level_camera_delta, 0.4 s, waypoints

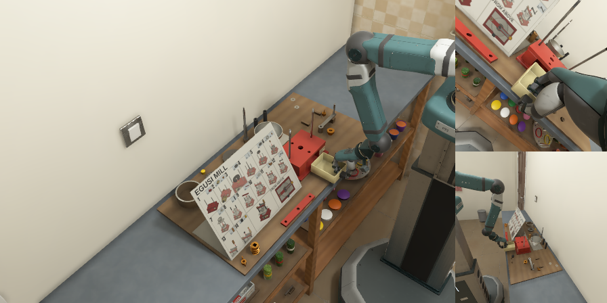R 337 1315 1148, 2 100 -2, -78 3 62, 20, tips 19 28 125, 24 63 125, 6 62 125. Base. Camera 1378, -6 71 70, 100 8 0

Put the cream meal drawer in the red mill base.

R489504510500500501485t502534486i497482493m499487494 B500500500
